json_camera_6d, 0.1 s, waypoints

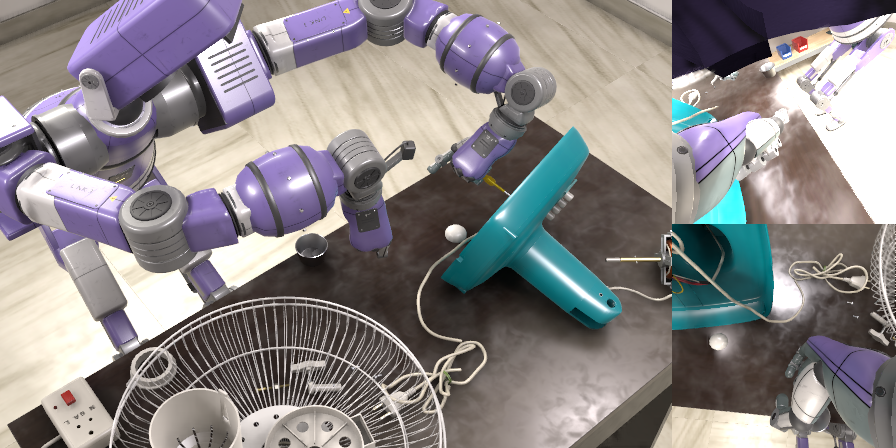R 58 -4 1445, -5 -6 100, 23 97 7, 16, tips 17 25 106, 17 68 107, 6 44 74, -10 40 66. L 238 -83 1595, 3 45 89, 76 -59 27, 0, tips 54 -100 78, 23 -46 56, 5 -44 52, -13 -42 47. Camera 1143, -3 -68 -73
{"right": {"position": [0.058, -0.004, 1.445], "rotation": [0.971, -0.235, 0.033, 0.232, 0.970, 0.070], "gripper": 0.016, "thumb": [0.017, 0.025, 0.106], "index": [0.017, 0.068, 0.107], "middle": [0.006, 0.044, 0.074], "ring": [-0.010, 0.040, 0.066]}, "left": {"position": [0.238, -0.083, 1.595], "rotation": [-0.648, -0.672, 0.359, 0.761, -0.591, 0.268], "gripper": 0.000, "thumb": [0.054, -0.100, 0.078], "index": [0.023, -0.046, 0.056], "middle": [0.005, -0.044, 0.052], "ring": [-0.013, -0.042, 0.047]}}

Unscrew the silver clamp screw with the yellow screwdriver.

{"right": {"position": [0.058, -0.004, 1.445], "rotation": [0.971, -0.235, 0.033, 0.232, 0.970, 0.070], "gripper": 0.015, "thumb": [0.017, 0.026, 0.106], "index": [0.018, 0.069, 0.108], "middle": [0.006, 0.044, 0.074], "ring": [-0.010, 0.040, 0.066]}, "left": {"position": [0.222, -0.069, 1.583], "rotation": [-0.710, -0.612, 0.347, 0.675, -0.453, 0.583], "gripper": 0.000, "thumb": [0.055, -0.100, 0.078], "index": [0.023, -0.048, 0.055], "middle": [0.005, -0.048, 0.052], "ring": [-0.013, -0.044, 0.046]}}
